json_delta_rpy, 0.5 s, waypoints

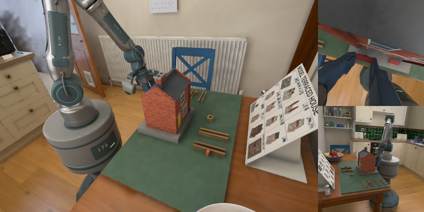R 270 290 860, 27 5 -96, 17 -99 0, 39. Base. Camera 774 -278 1341, -52 63 -57, 81 58 -9

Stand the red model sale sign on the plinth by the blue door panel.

{"arm": {"position": {"x": -0.3, "y": 0.5, "z": -10.7}, "grip": 0.34}}
